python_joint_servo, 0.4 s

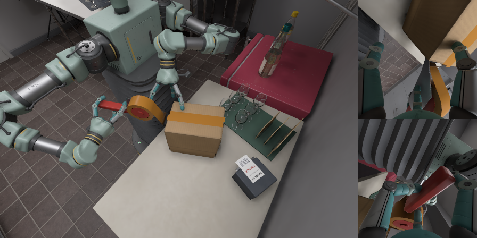R joints 76 98 -112 120 -46 99 31, 157 -280 210, -33 94 -3, 5 4 100, 64, tips 0 2 131, 48 36 146, -50 30 147. L joints 83 4 -77 130 -149 113 80, 324 -122 198, 23 -40 -89, 96 -4 27, 142, tips 0 83 146, 71 -41 147, -71 -41 146. Torso joints 404. Base. Camera 667 -441 754, -37 41 -83, 80 60 -6
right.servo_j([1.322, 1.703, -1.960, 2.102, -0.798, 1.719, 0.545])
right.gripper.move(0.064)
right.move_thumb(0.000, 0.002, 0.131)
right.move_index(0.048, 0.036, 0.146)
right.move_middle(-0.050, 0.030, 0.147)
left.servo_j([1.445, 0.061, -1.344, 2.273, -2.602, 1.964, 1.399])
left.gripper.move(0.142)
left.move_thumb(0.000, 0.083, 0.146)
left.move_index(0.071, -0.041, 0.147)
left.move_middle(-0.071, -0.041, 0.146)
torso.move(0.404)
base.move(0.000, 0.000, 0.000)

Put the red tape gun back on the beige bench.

right.servo_j([1.412, 1.700, -1.670, 2.177, -0.714, 1.720, 1.264])
right.gripper.move(0.048)
right.move_thumb(0.000, 0.017, 0.117)
right.move_index(0.048, 0.020, 0.146)
right.move_middle(-0.040, 0.016, 0.146)
left.servo_j([1.418, 0.067, -1.336, 2.244, -2.562, 1.952, 1.377])
left.gripper.move(0.134)
left.move_thumb(0.000, 0.065, 0.151)
